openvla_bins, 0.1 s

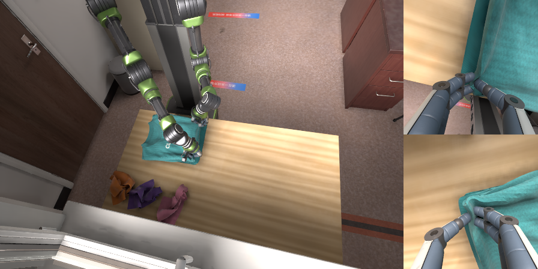R -42 112 1260, 11 44 89, -93 -26 25, 2, tips 0 -7 145, 12 12 146, -12 12 147. L 1 -66 1343, 11 44 89, -99 2 12, 0, tips 0 14 143, 12 -1 146, -12 0 145. Base. Camera 2022, -11 -44 -89

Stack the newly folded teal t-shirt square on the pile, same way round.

128 128 128 128 128 128 0 128 128 128 128 128 128 128 128 128 128 128 128 128 128 128 0 128 128 128 128 128 128 128 128 128 128 128 128
